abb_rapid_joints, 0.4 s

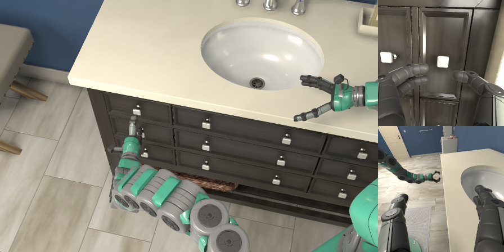R joints 53 6 6 35 67 22 -62, 500 -313 338, 68 65 -35, 68 -74 -5, 126, tips 0 -75 146, 12 74 147, -12 74 147. L joints -19 29 20 18 119 24 17, 881 72 51, 80 -59 -8, 7 -5 100, 42, tips 0 30 130, 12 -29 130, -12 -29 130. Camera -120 448 1595, 48 -28 -83, -54 -84 -2
T_ROB_R: MoveAbsJ [53.4,6.5,5.5,34.8,67.4,21.8,-61.8], vmax, fine, tool0;
T_ROB_R: g_MoveTo 126.1;
T_ROB_R: Set_thumb [0.0,-74.9,145.6];
T_ROB_R: Set_index [11.5,73.6,146.7];
T_ROB_R: Set_middle [-11.5,73.6,146.7];
T_ROB_L: MoveAbsJ [-19.1,28.9,20.0,18.0,119.3,24.3,16.7], vmax, fine, tool0;
T_ROB_L: g_MoveTo 41.7;
T_ROB_L: Set_thumb [0.0,29.9,129.7];
T_ROB_L: Set_index [11.5,-28.8,130.2];
T_ROB_L: Set_middle [-11.5,-28.8,130.2];

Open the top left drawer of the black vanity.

T_ROB_L: MoveAbsJ [-20.0,29.5,18.6,16.8,122.3,23.6,19.4], vmax, fine, tool0;
T_ROB_L: g_MoveTo 41.9;
T_ROB_L: Set_thumb [0.0,30.1,129.7];
T_ROB_L: Set_index [11.5,-29.1,130.3];
T_ROB_L: Set_middle [-11.5,-29.1,130.3];
